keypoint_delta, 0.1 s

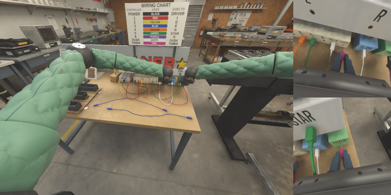R 320 447 749, 9 77 63, 99 0 -14, 12. L 154 449 767, 8 77 63, 99 1 -13, 12. Base. Head 8 38. Camera 1371, 0 63 78, 100 0 0

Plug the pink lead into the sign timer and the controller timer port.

R500512501512500498489501501 L500511504489499502512499499
